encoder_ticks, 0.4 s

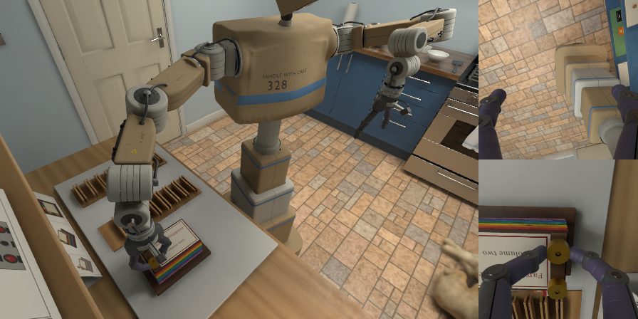R joints 87 58 -104 44 -78 11 153, 374 -609 122, -1 0 -100, 24 -97 0, 21, tips 0 -19 146, 0 18 147. L joints 113 33 -98 122 -83 20 -92, 322 217 266, -3 -1 -100, 0 -100 1, 126, tips 0 72 146, 0 -71 147. Torso joints 649. Base. Camera 759 -580 786, -65 37 -67, 47 88 4
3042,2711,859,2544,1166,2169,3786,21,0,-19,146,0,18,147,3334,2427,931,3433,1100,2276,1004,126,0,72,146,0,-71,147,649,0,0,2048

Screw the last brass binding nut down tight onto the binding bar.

3049,2712,843,2555,1174,2181,3689,32,0,-25,146,0,25,147,3334,2427,930,3432,1100,2276,1003,126,0,72,146,0,-71,147,649,0,0,2048
